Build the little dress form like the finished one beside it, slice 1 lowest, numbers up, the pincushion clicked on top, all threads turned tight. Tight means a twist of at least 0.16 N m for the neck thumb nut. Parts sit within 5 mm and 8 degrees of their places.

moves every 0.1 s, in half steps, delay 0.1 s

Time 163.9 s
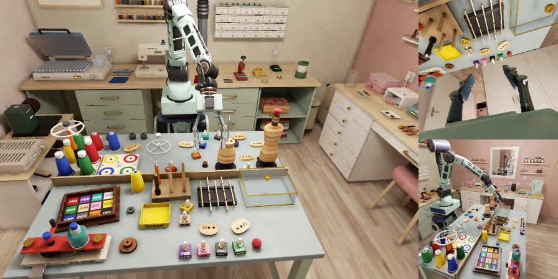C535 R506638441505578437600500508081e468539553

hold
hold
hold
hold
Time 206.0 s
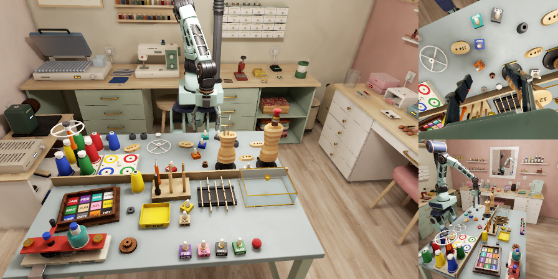C535 R500663513500600499600500499093e474542580

R437556555502506501500
R438564554502506501500
R442568551502508501500
R448568546500506500500
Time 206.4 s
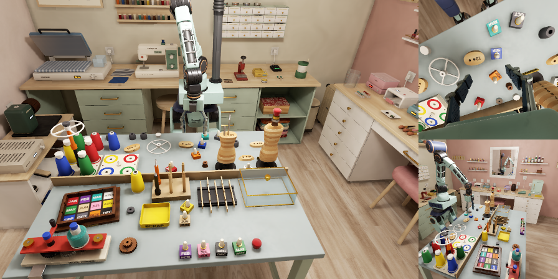C535 R486676525500600500600500494093e471541583

R460562534500506500500
R476544520
R488526511
R497510505
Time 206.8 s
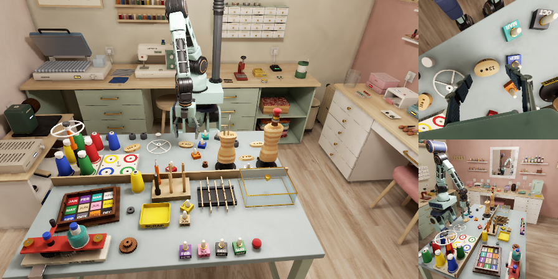C535 R477689533501600500599499490093e466545579

hold
hold
hold
R498518499
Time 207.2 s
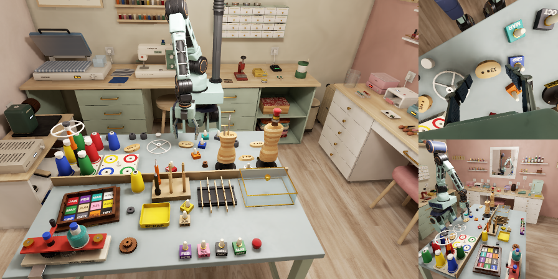C535 R476691534500600500599500490093e466545578

R498536499
R498542499
R500540500
R502530501
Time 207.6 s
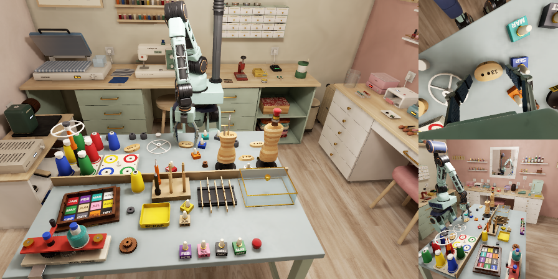C535 R476697534500600500599500490093e466548573

R500518500
R500510500
hold
hold
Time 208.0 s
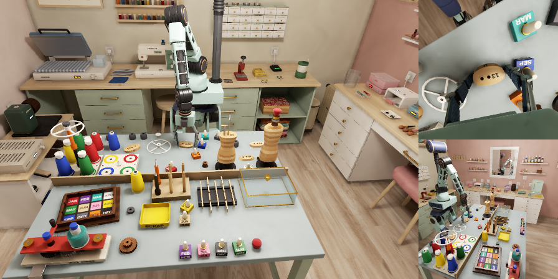C535 R476702534500600500599500490093e467551568

hold
R500500500500500500483
hold
hold
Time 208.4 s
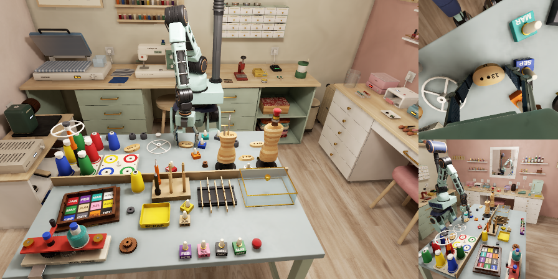C535 R476702534500600500599500490089e467551568

hold
hold
R500502500
R501486498500500500492
R501460498
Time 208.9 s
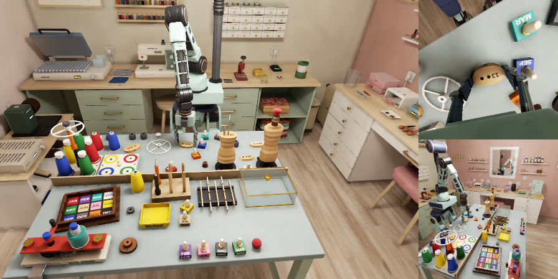C535 R476701534500600500599500490081e467551568

R506432494
R516410486e502462565
R524398477502498501500
R526398476503496499500
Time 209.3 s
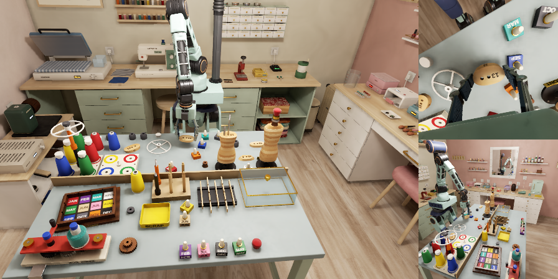C535 R478688532500600499599500490080e467544579

R529400476501496498500
R529396473
R532398471500498500500
R537406467501496498500
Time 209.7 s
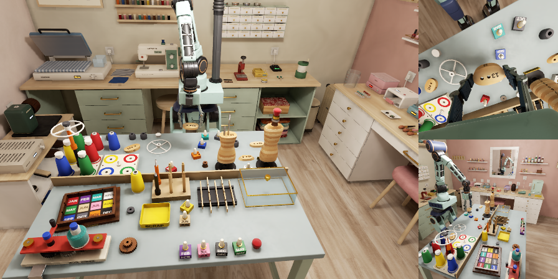C535 R484665527500600499600500492080e474537593

R543410461501494498500
R551412456500494500500
R557422450500494500500
R563432445501494498500
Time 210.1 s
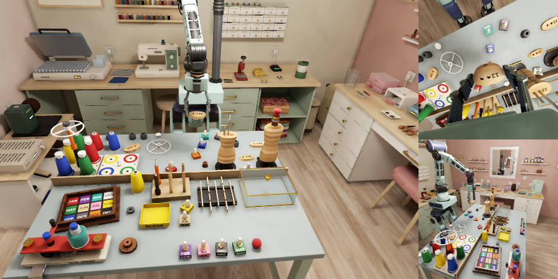C535 R493645518500600499600500496080e478535596

R567438438501494498500e492520445
R570450437500492500500e494526437
R573454435500492500500e504530429
R576458434500494500500e513534426
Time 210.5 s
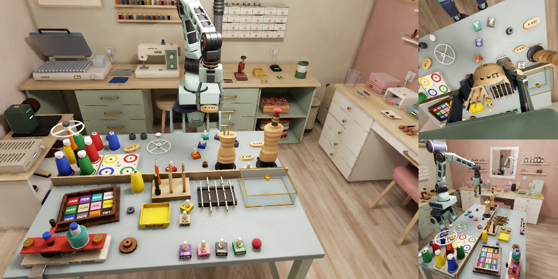C535 R507631506500600500600500501080e478539585

R573462435498494499500
R565470441498492499500
R548486457
R526510476
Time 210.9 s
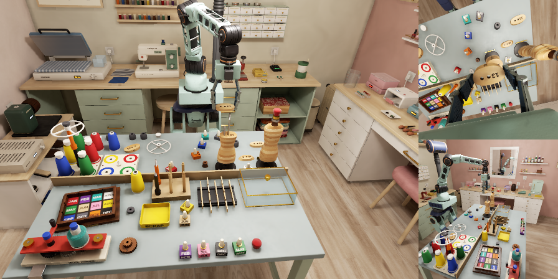C535 R523622492500600501600500507080e482548570

R511520490
hold
hold
R500500500500498500500
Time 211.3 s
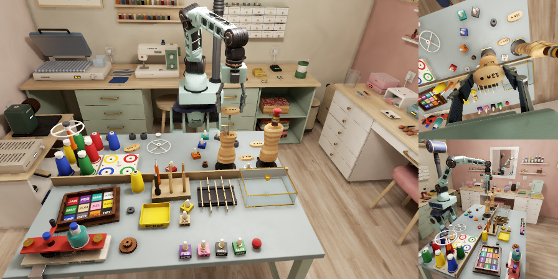C535 R527625489500600500600500507080e484550566

hold
hold
R501504503
R501510503502502501500
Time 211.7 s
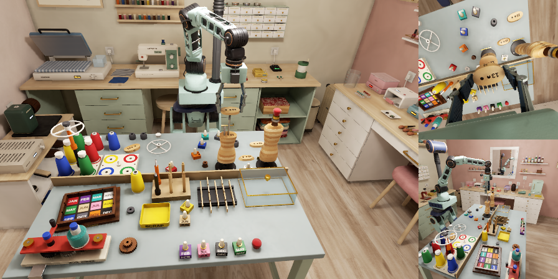C535 R527625489500600500600500508080e484550566

R499514502
R500516500
R500520500
R500524500
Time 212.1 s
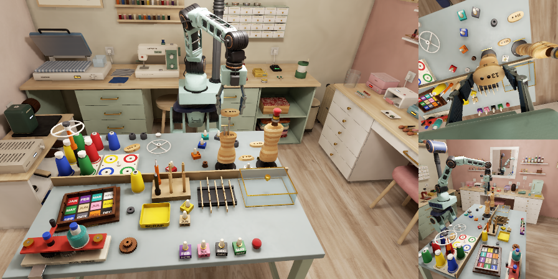C535 R527627489499600501600501507080e484551565

R498524499
R498522499
R498518499
R500512500
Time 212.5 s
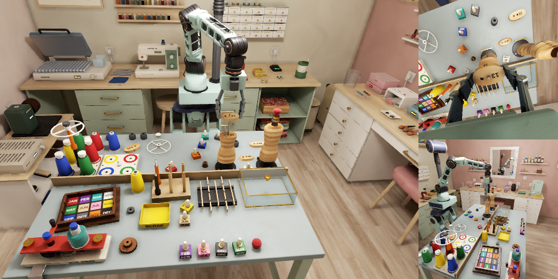C535 R527633489499600501600500507080e484551564

hold
R502504501
hold
R502506504
R504506505
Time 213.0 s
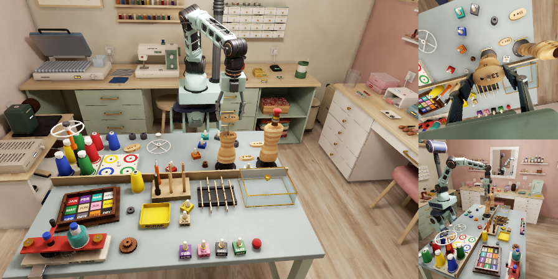C535 R527634489500600500600500507080e484551564

hold
R502504501
R500502500
hold
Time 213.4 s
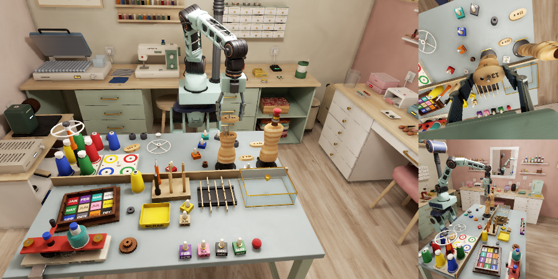C535 R527635489499600501600501507080e484551564

hold
R500500500
hold
R500504500
R498522499
R498540499
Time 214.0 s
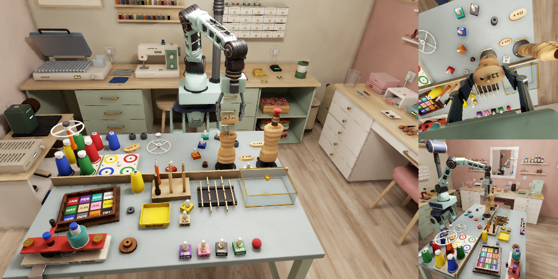C535 R527635489499600501600500507080e484551564

R500540500
R500534500
R500544500
R501556498e492516483
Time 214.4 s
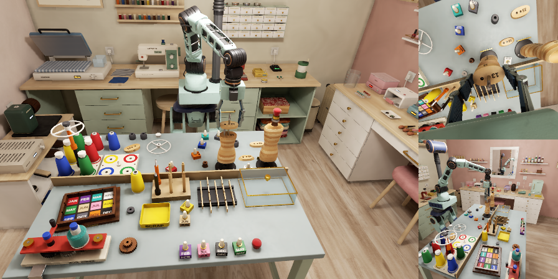C535 R527643489499600501600501507080e484553562

R500550500
R498530499
R500512500
hold
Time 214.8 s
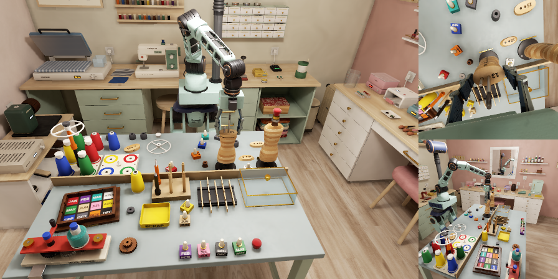C535 R527653489499600501600501507080e483556559

hold
R500502500500500500517
hold
hold
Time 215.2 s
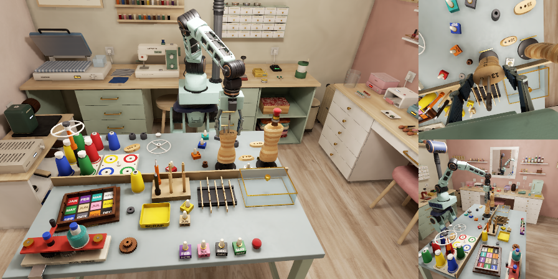C535 R527654489500600501600500507083e482556559

hold
hold
hold
R500484500
R500460500
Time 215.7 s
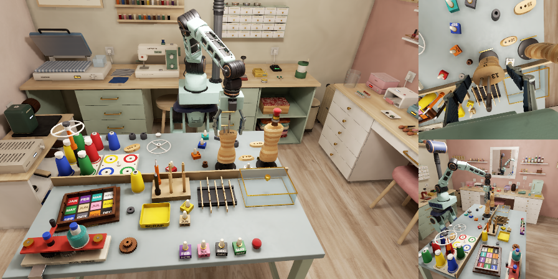C535 R527654489500600501600500507098e482556559

R480450509504496500500
R448462527512490500500
R419484539516486501500
R409508545518486502500
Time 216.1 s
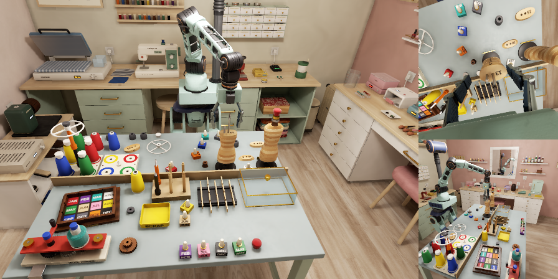C535 R522645492499600505599500511098e480553563

R407522543518486504500
R401530538518484504500
R403534531518486504500e460512496
R401538530517486506500e459516494
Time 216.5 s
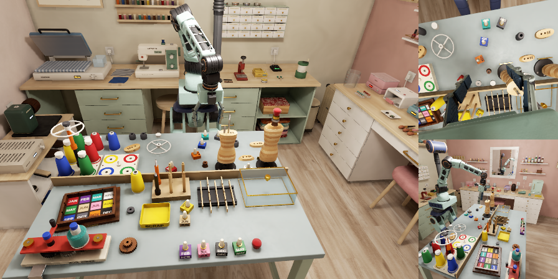C535 R501649501496598517598500522098e472551566

R403538527516486505500
R404540525516486505500
R403542524515488507500
R404542523513488506500
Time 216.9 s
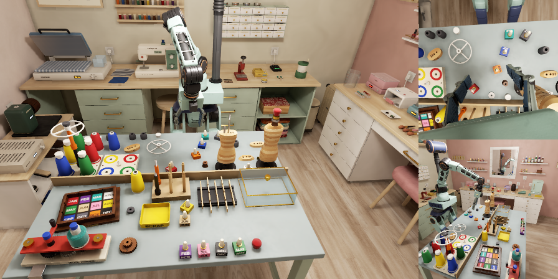C535 R479657507491595528595500532098e464555565

R405540521513488506500
R403544520514486508500e466526486
R404542518512488507500e466528486
R404542518512488507500e468528487
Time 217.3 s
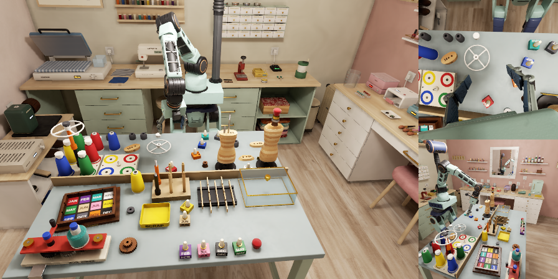C535 R458667512483591537591500541098e456560562

R403544520512488507500e471532487
R406544519512486507500e472532488
R406542519511486509500e472532488
R401542519511488509500
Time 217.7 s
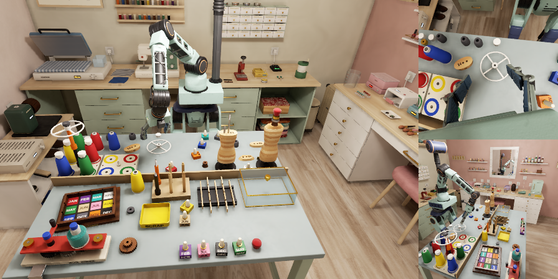C535 R437676516476587544587499550098e449567559

R404544518511488509500
R404544518511488509500
R417538517509488508500
R438528513507490507500
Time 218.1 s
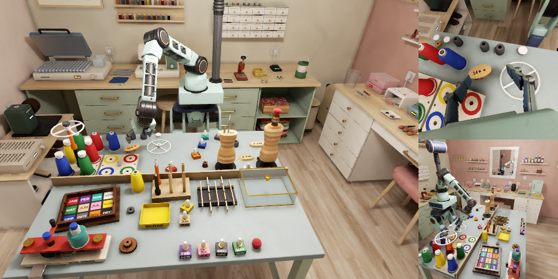C535 R415686521466581549582500557098e444575556

R462516507504494505500
R485506502
hold
hold
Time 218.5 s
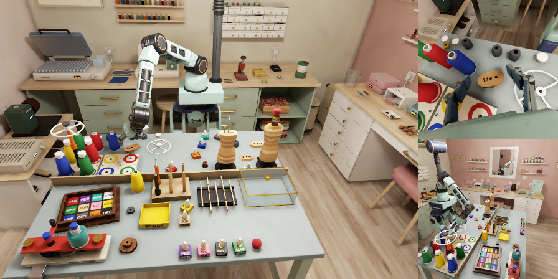C535 R406690523462578550579500561098e441579555

hold
R501518498
R501536498
R501546498e490530489
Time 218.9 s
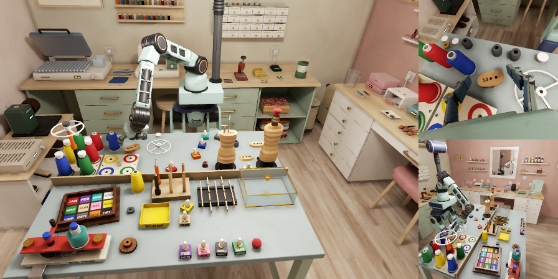C535 R406691523461578550579500561098e441580554

R500540500
R500530500
R500520500
R498510499
